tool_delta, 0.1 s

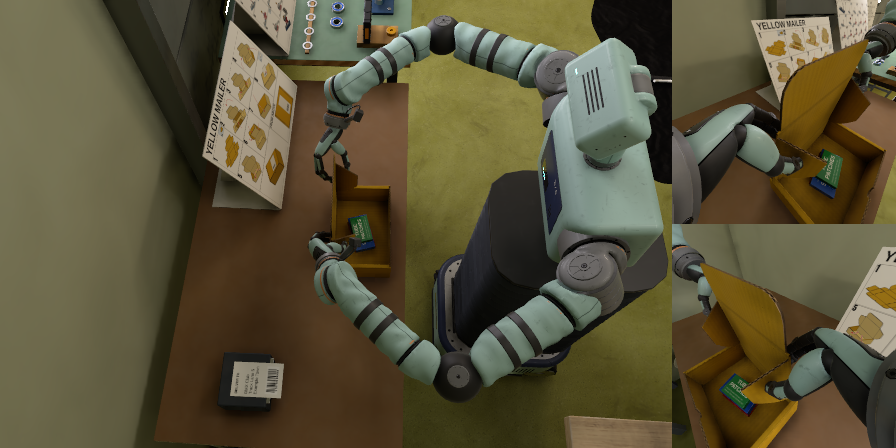R -44 1190 695, 39 71 -59, -90 16 -40, 31, tips 11 17 104, 17 61 105, 4 60 105. L -51 1190 518, 42 72 56, 88 -16 -45, 31, tips 11 -17 104, 18 -61 105, 3 -61 105. Base. Camera 2183, -4 90 43, 100 4 0

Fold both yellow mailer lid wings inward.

R502502502496502502499t502500500i501500500m500496500 L503497501503502499496t502500500i500504500m500505500 B500500500
